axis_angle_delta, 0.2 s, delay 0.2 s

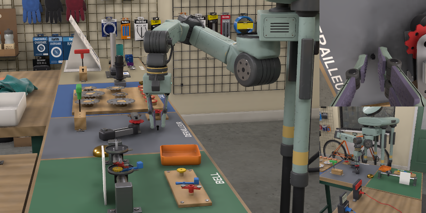R 529 102 27, 0 0 -100, 100 6 0, 17. Base. Camera 309 1680 452, 13 -96 -23, -99 -13 -1

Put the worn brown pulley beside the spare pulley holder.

position: 0.1 0.0 2.2; gripper: 2.1
base: 0.0 0.0 0.0
